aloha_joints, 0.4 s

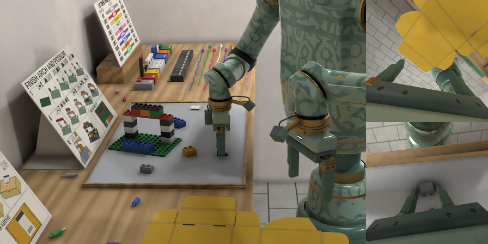R joints 10 39 -43 126 74 -123 -63, 281 -197 32, 2 0 -100, 36 93 1, 48. L joints 44 75 -54 133 105 -106 88, 318 320 168, 0 0 -100, -1 -100 0, 110. Torso joints 387. Base. Camera 905 1207 736, -32 -87 -37, -93 36 -6
[0.761, 1.312, -0.945, 2.326, 1.836, -1.853, 1.529, 1.00, 0.173, 0.676, -0.742, 2.206, 1.285, -2.149, -1.094, 0.43, 0.387, 0.000, 0.000, 0.000]

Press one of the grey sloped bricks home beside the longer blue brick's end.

[0.760, 1.312, -0.945, 2.326, 1.835, -1.853, 1.529, 1.00, 0.175, 0.676, -0.742, 2.203, 1.287, -2.149, -1.092, 0.00, 0.387, 0.000, 0.000, 0.000]
